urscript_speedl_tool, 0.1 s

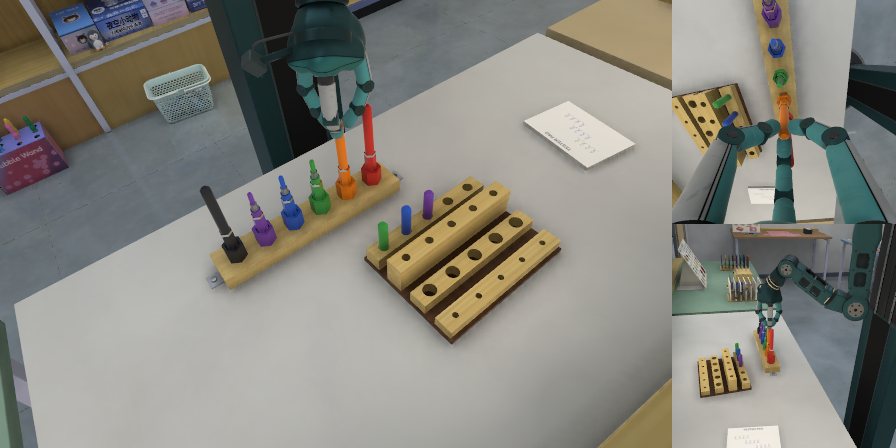R -42 375 495, 0 100 0, 8 0 100, 12, tips 0 -14 153, 12 7 153, -13 7 153. Camera 546, -9 77 64, 99 11 0

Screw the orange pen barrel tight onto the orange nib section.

speedl(in_tool([0.004, 0.000, 0.005, 0.00, 0.01, 1.29]), a=5)
rq_move(255)
set_thumb([0.000, 0.005, -0.016])
set_index([-0.015, -0.011, -0.027])
set_middle([0.028, -0.010, -0.025])
